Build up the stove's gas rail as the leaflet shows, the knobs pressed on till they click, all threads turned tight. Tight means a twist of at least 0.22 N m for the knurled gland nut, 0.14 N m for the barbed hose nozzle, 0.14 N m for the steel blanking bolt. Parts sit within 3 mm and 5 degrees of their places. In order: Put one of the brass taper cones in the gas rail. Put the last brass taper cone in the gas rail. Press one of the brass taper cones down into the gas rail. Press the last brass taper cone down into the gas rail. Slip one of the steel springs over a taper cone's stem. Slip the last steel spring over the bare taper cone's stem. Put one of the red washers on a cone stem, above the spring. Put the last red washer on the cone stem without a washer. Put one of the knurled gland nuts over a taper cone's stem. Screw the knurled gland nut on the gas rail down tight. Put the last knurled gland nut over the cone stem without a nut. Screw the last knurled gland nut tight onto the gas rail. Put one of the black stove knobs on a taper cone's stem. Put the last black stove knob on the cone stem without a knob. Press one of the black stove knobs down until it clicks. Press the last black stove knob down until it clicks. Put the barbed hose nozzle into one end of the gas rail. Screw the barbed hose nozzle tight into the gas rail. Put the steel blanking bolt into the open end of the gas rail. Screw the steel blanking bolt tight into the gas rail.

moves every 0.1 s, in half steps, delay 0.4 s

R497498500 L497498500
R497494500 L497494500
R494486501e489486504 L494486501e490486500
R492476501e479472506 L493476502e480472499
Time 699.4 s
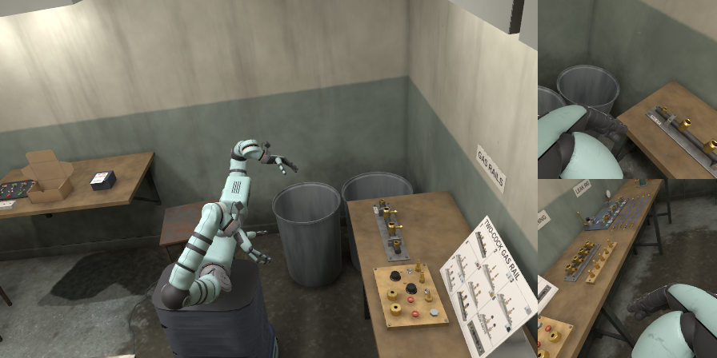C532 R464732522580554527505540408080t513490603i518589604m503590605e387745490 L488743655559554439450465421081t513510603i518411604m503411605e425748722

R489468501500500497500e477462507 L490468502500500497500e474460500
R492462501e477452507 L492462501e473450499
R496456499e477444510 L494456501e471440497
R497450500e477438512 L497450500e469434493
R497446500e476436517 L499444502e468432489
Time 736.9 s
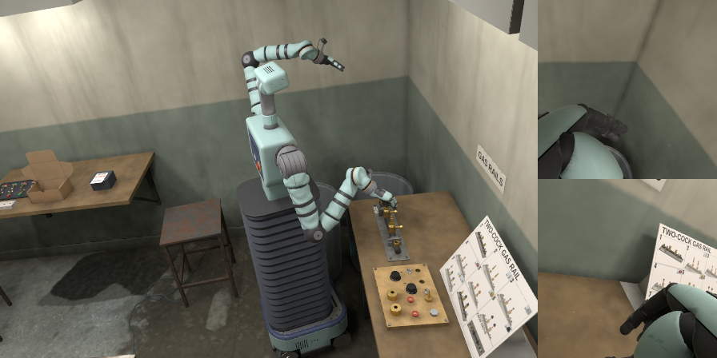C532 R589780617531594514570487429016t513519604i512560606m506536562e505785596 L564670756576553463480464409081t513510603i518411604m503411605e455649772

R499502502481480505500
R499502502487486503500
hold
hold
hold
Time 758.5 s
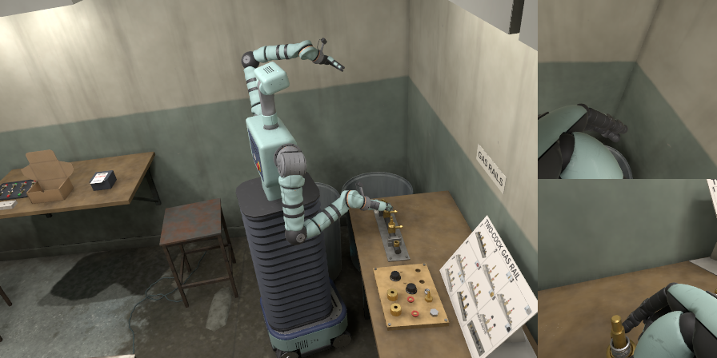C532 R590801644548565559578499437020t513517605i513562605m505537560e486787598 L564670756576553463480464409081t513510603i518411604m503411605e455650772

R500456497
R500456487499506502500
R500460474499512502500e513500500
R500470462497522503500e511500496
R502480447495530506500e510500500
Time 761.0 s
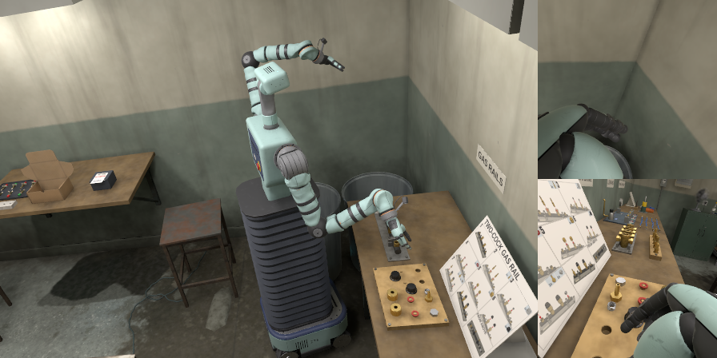C532 R595792567553584484470501404020t513517605i513562605m505537562e510786604 L564670756576553463480464409081t513510603i518411604m503411605e455650772

R507526434505534507500e551472475
R506528435503534505500
R506530445503534505500
R507532457505532504500
R504528473505522504500
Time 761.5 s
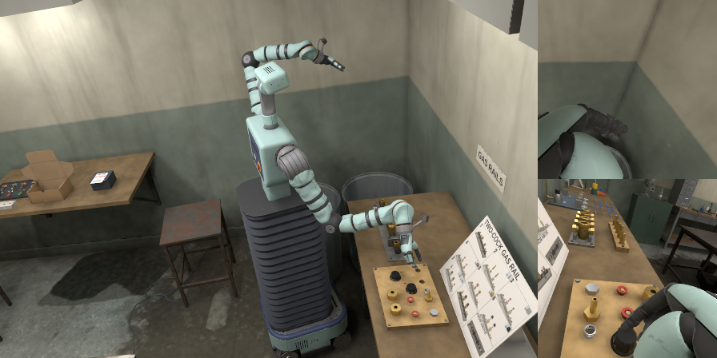C532 R597798547539588472441500419020t513517605i513562605m505537562e524781602 L564671756576553463480464409081t513510603i518411604m503411605e455649772

R501522486503512503500
hold
R497500500
hold
hold
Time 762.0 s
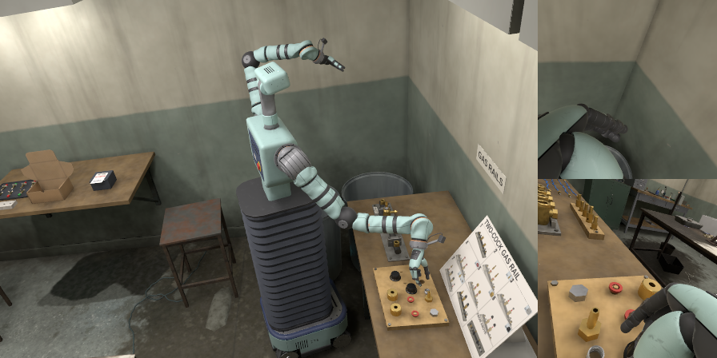C532 R599808535526591467422500438020t513517605i513562605m505537562e538772597 L564670756576553463480464409081t513510603i518411604m503411605e455650772

hold
hold
hold
hold
hold
R500508497
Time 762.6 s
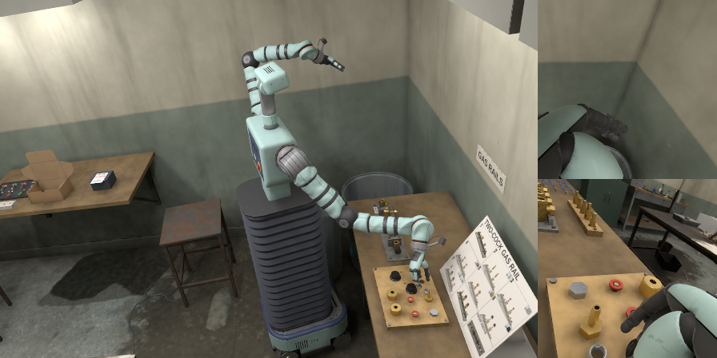C532 R599809534526591467421500439020t513517605i513562605m505537562e539771596 L564670756576553463480464409081t513510603i518411604m503411605e455650772

R502518494498502499500
R505522491
R506524489
R505520491
R502514494
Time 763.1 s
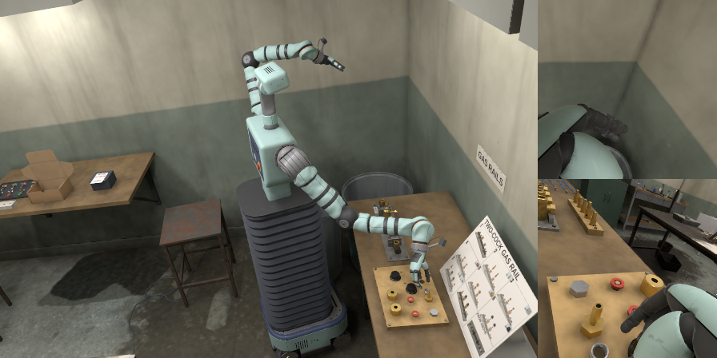C532 R599810534526591467421500439020t513517605i513562605m505537562e539770596 L564670756576553463480464409081t513510603i518411604m503411605e455650772

R500506497
hold
hold
hold
hold
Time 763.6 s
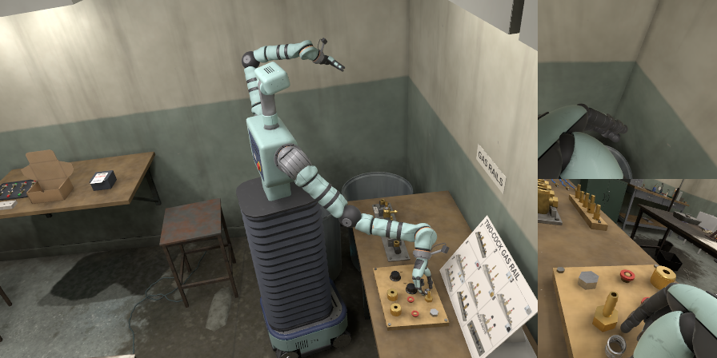C532 R601817532526590466420500439020t513517605i513562605m505537562e542767593 L564670756576553463480464409081t513510603i518411604m503411605e455650772

Rt500506500i500495500
hold
Ri500494500
Rt500505500i500494500
Rt500504500i500494500
Rt500504500i500494500
Rt500501500i500498500
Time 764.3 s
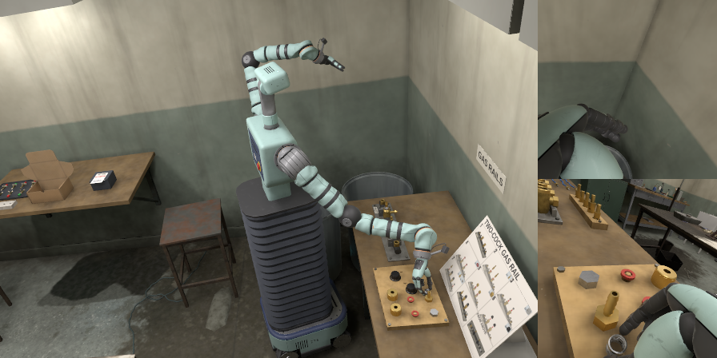C532 R601817532526590466421500439013t513521605i513558606m505537562e542767593 L564670756576553463480464409081t513510603i518411604m503411605e455650772

Rt500505498i501495498m500500499
Rt500509497i501491497m500500497
Ri501492497
R499488502t500509498i501492498m500500497
R499474502m500500497
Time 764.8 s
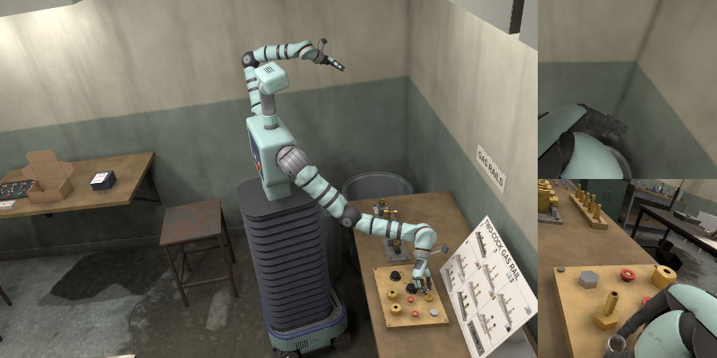C532 R601817532526590466421500439008t513524605i513553606m505537562e542767593 L564670756576553463480464409081t513510603i518411604m503411605e455650772

R497458507500496500500
R495442519500492500500m500500497
R493434538500486500500e476526527
R489430558500478500500e467534535
R485436575500472500500m500500498e463536545
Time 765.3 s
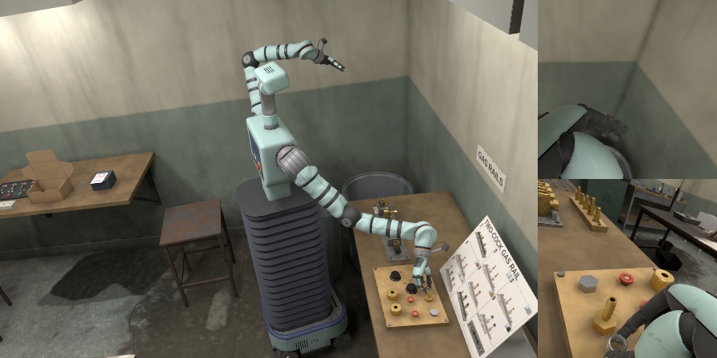C532 R601813532526590466421500439006t513526604i513552605m506537558e542768593 L564670756576553463480464409081t513510603i518411604m503411605e455650772

R485446585499470502500e464534551
R487454592499470502500e467528550
R486462597500470500500t501508498m500501498e467526550
R485468598500470500500e465522549
R483472597502470501500e467518548
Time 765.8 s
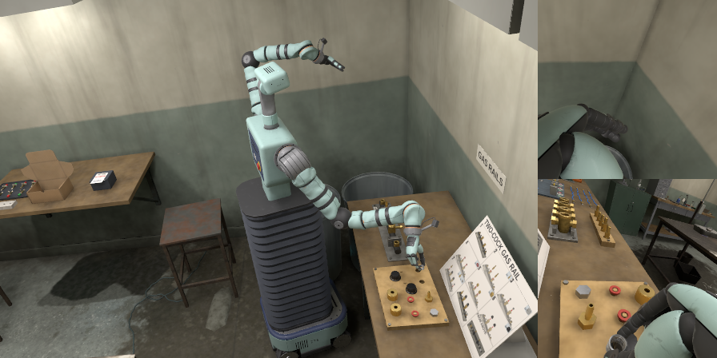C532 R599796547533590472434501425006t513526604i513552605m506537555e534776602 L564670756576553463480464409081t513510603i518411604m503411605e455649772

R485476598502470501500e465514546
R485482601500468500500e463512542
R485486601500468500500e461512535
R485488601502468501500e465510518
R485492598502466501500e466510501
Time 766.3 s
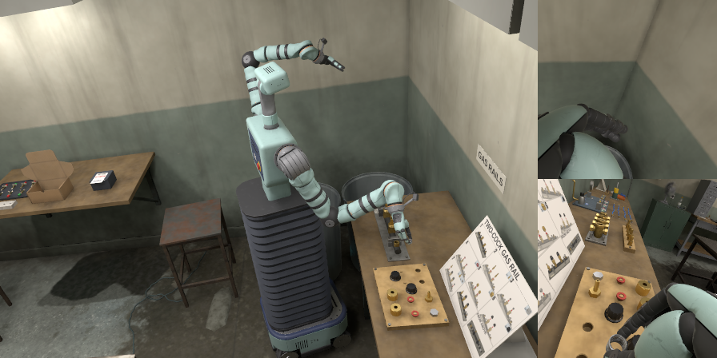C532 R595787573539590482458500409007t513526604i513552605m506538553e524783615 L564671756576553463480464409081t513510603i518411604m503411605e456650772

R486498597502464501500e466510501
R488504588502466501500e469508503
R488508575502468501500e472506500
R491510555502474501500
R495512532501480498500
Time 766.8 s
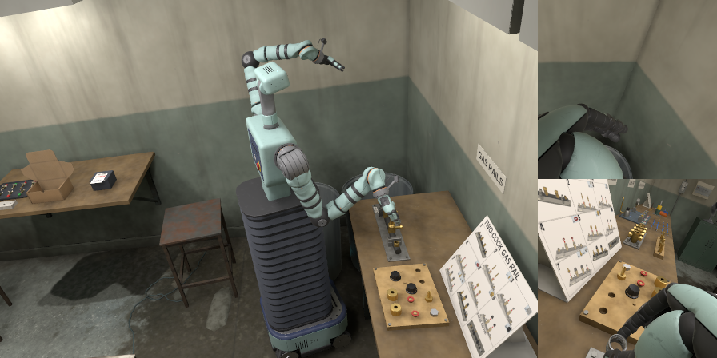C532 R591785601542590494488500401007t513526604i513552605m506538553e513786622 L564671756576553463480464409081t513510603i518411604m503411605e456649772

R497510513501488498500
R497504503
R500500500502498501500
hold
hold
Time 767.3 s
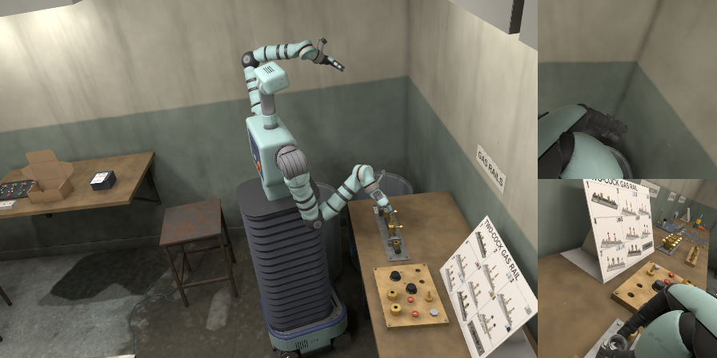C532 R588788617543590505512499401007t513526604i513552605m506538553e506788620 L564671756576553463480464409081t513510603i518411604m503411605e455649772

R498506499
R498516496
R498520496
R498520499
R498518499
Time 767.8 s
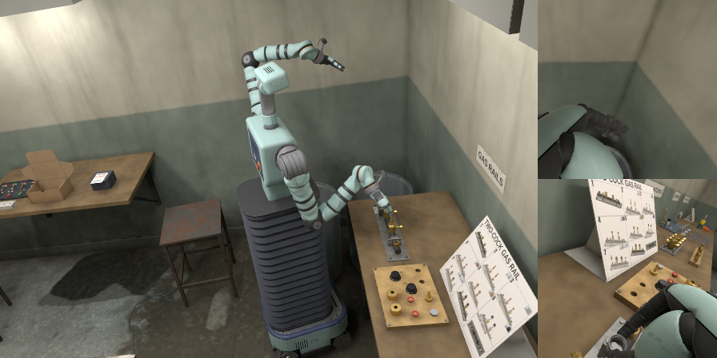C532 R589788617542591506513500401007t513526604i513552605m506538553e506788620 L564671756576553463480464409081t513510603i518411604m503411605e455649772

R498518499e494500482
R498520499
R498522499
R500522497
R498518499
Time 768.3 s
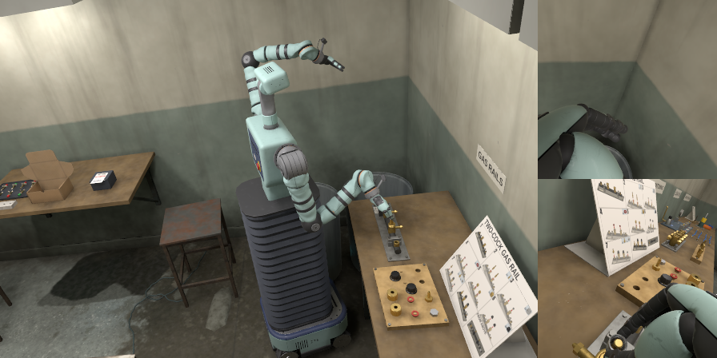C532 R589794617542591506513500401007t513526604i513552605m506538553e504788617 L564671756576553463480464409081t513510603i518411604m503411605e455649772

R498510499
hold
hold
Rt500506498i501494498
Rt500502499i500498499
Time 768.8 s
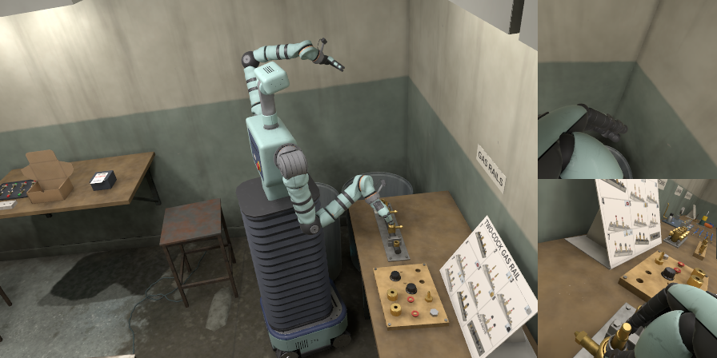C532 R589800617542591506513500401007t513526604i513552605m506538553e502788613 L564671756576553463480464409081t513510603i518411604m503411605e455649772

Rt500499500i500501500
Rt500499500i500501500
Rt500498500i500502500
Rt500498500i500502500
Rt500495500i500506500m500500501
Rt500490500i500510500m500499504
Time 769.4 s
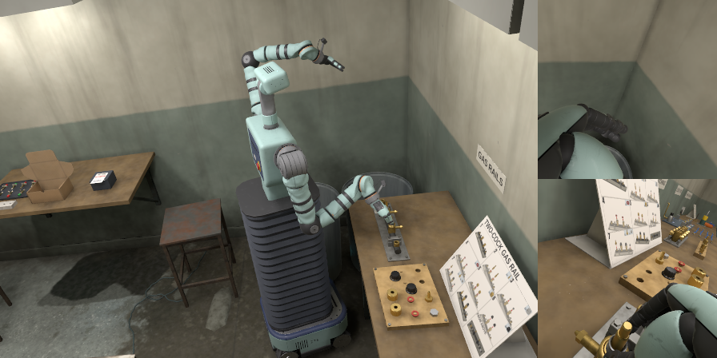C532 R589801617542591506513500401008t513525604i513553605m506538553e502788613 L564671756576553463480464409081t513510603i518411604m503411605e455649772

Rt500492500m500500505
Rm500500505
Rm500500505
hold
R498494499m500499503
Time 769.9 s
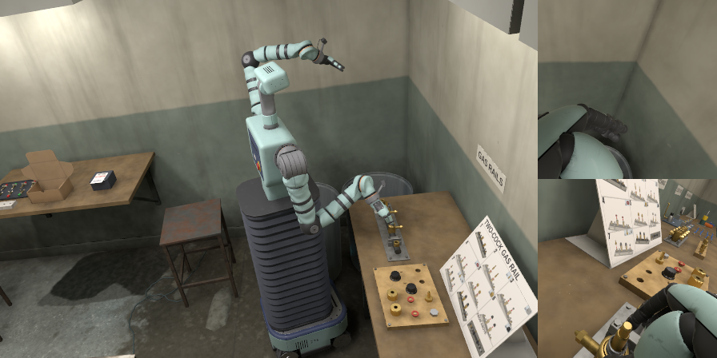C532 R589801617542591506513500401016t513519605i513559605m506538554e502788613 L564671756576553463480464409081t513510603i518411604m503411605e455649772

R498482499
R498468499
R498458499
R498452496e516498515
R494454479500500497500e510500500
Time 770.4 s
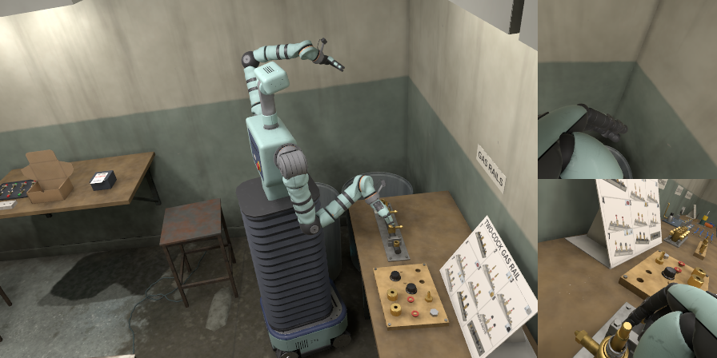C532 R589800617542591506513500401024t513514604i513565605m506537561e502788613 L564671756576553463480464409081t513510603i518411604m503411605e455649772

R490460456499502494500e500500482
R485472426501502493500e484500456
R479484403500502490500e467498427
R476494393500502490500e456492405
R476500390500500490500e449486402
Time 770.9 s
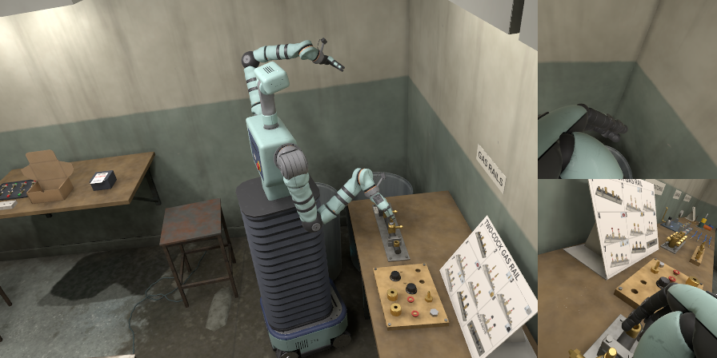C532 R588790615543590506513500401024t513514604i513565605m506537562e504788616 L564671756576553463480464409081t513510603i518411604m503411605e455649772

R477504391500500490500e442478406
R478508394500502490500e439470414
R478510394500502490500e436462420
R479512396500502490500e438456427
R479516396500502490500e442454438
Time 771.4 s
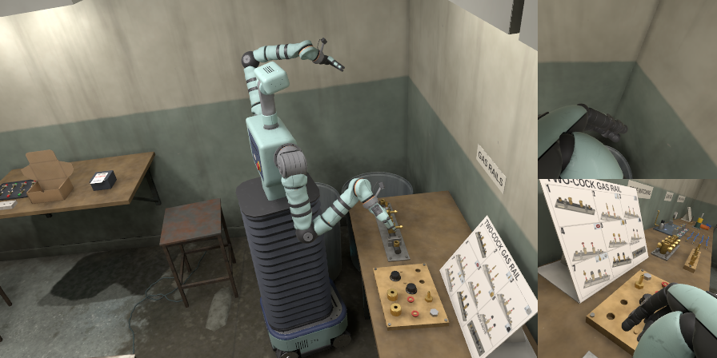C532 R583786590550586506512500401024t513514604i513565605m506537562e495786596 L564670756576553463480464409081t513510603i518411604m503411605e455649772

R479518396500502490500e448454447
R481522397500502490500e456458456
R482528398500502490500e464462465
R485534401500502490500e474468471
R487538405500502490500
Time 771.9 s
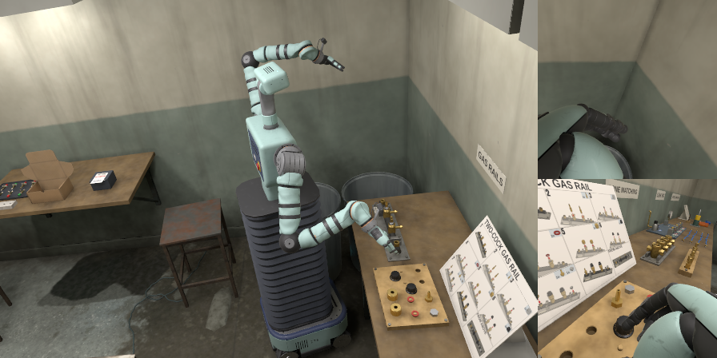C532 R578790560558581507511500401024t513514604i513565605m506537562e479776575 L564670756576553463480464409081t513510603i518411604m503411605e455649772

R492544418500502490500
R498546436499502492500
R502542463499502494500
R504532485500500497500
R504516498
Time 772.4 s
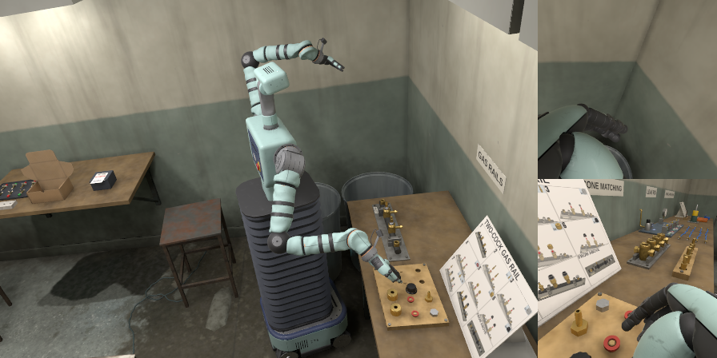C532 R575799532565575507510500400024t513514604i513565605m506537562e470766565 L563670756576553463480464409081t513510603i518411604m503411605e455650772

R502504501
hold
R500498503
hold
hold
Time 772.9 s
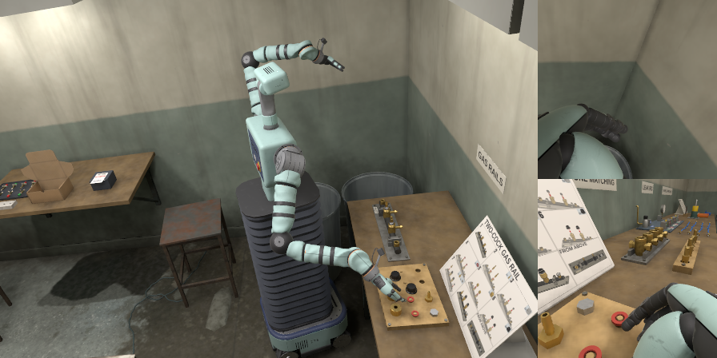C532 R575808522569572507509500400024t513514604i513565605m506537562e473767565 L564670756576553463480464409081t513510603i518411604m503411605e455650772

hold
R502496501
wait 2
R500498503
hold
R506502502
R517514504
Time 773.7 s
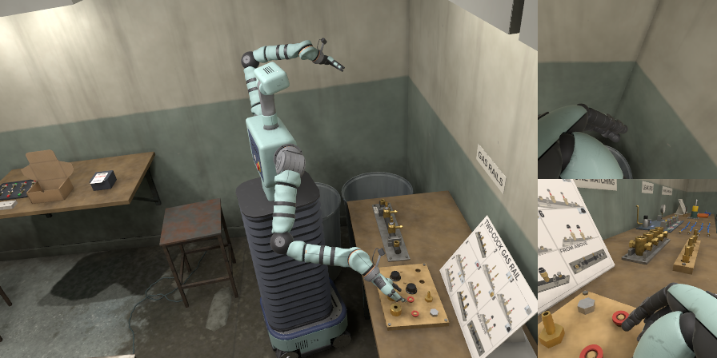C532 R575809522569572506509500400024t513514604i513565605m506537562e473767565 L563670756576553463480464409081t513510603i518411604m503411605e455650772

R525522505
R526524506500502497500
R525522505
R520518504500500500500e524506502
R513510503
R504502501
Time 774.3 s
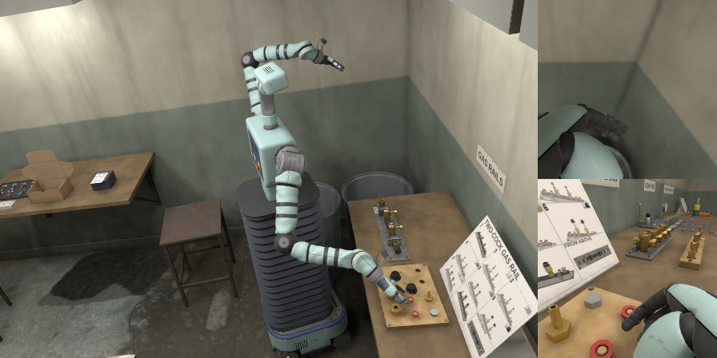C532 R579813523569572506509500400024t513514604i513565605m506537562e477769566 L563670756576553463480464409081t513510603i518411604m503411605e455650772

hold
hold
hold
hold
Rt500505500i500495500
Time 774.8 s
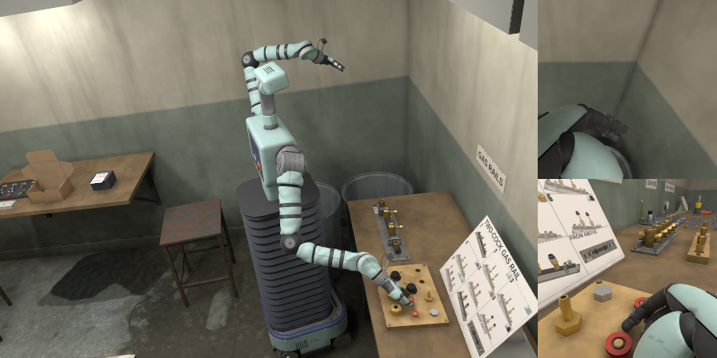C532 R583817523570572506509500400024t513514604i513565605m506537562e482771568 L564670756576553463480464409081t513510603i518411604m503411605e455650772

hold
Rt500505500i500495500
Rt500504500i500495500
Rt500504500i500495500
Rt500504500i500495500
Rt500504500i500494500
Rt500501500i500498500
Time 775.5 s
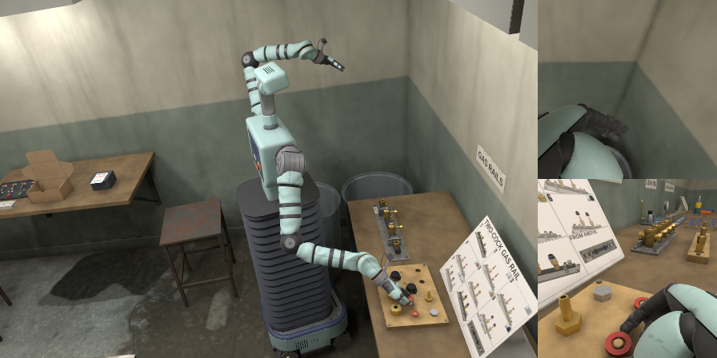C532 R583817523570572506509500400017t513519604i513560605m506537562e482771568 L564670756576553463480464409081t513510603i518411604m503411605e455650772

Rt500505498i501494498
Rt501510497i502490496m500500497
Rt501512497i502488496
hold
R499488502t500512497m500500497
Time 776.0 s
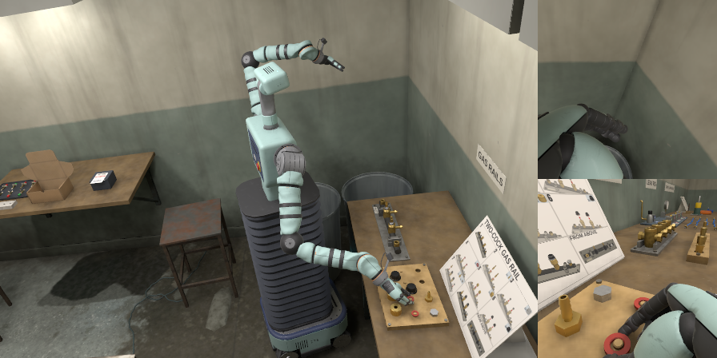C532 R583817523570572506509500400012t513521605i513555606m506537562e482771568 L564670756576553463480464409081t513510603i518411604m503411605e455650772

R499476502
R500460510m500500497
R501444521
R502438545t501512497m500500497
R503438572e487510516
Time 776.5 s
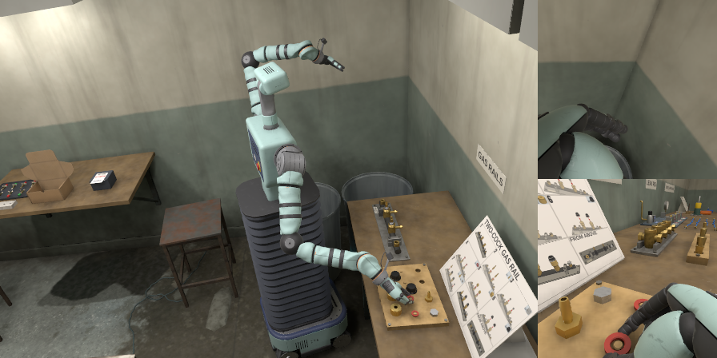C532 R583815523570572506509500400010t513523604i513554605m506537558e482771568 L564670756576553463480464409081t513510603i518411604m503411605e455650772

R505442589e493518525
R506452600e500526538
R508460604t502512497m500501499e508532548
R508466607e514534553
R507474609e517536558
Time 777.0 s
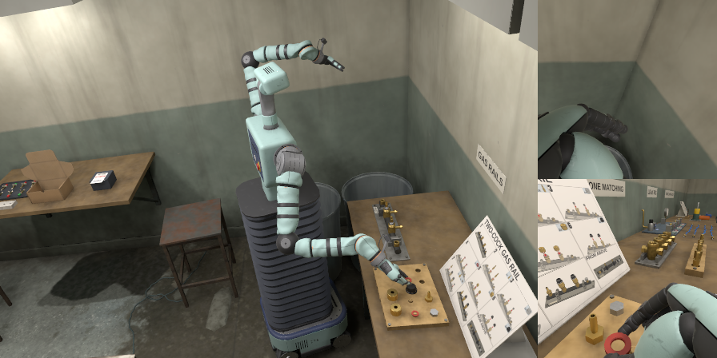C532 R583801535569572506509500400010t512523604i513554605m506537554e478771569 L563670756576553463480464409081t513510603i518411604m503411605e455650772

R507476609e521534563
R507478609e524532566
R509482610e526528570
R509484610e526520557
R507486609e530510530
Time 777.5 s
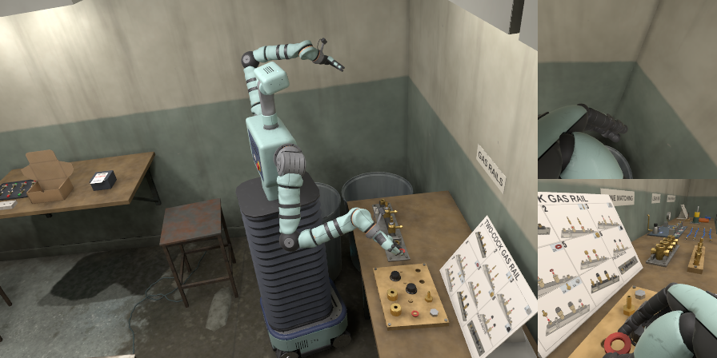C532 R585792564570572506508500400010t513523604i513554605m506538553e480780582 L564670756576553463480464409081t513510603i518411604m503411605e456649772

R505490607e531510528
R505490607e531512551
R507492609e529512570
R507494609e526508575
R507498609e523504573
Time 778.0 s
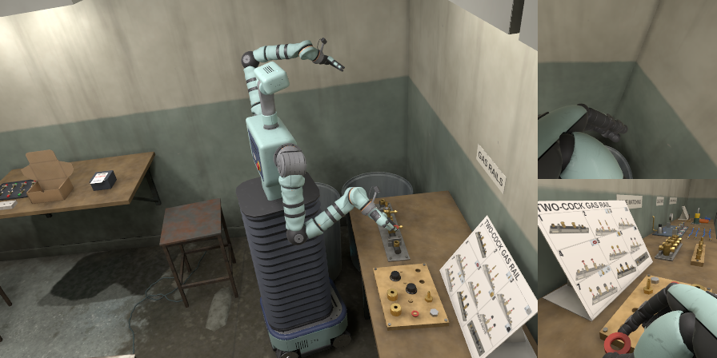C532 R587788594570571505508499400010t513523604i513554605m506538553e487786598 L564671756576553463480464409081t513510603i518411604m503411605e455649772

R507500609e524498569
R505502602e529496550
R504506591e533496529
R503510569e529496516
R502514542e523498503
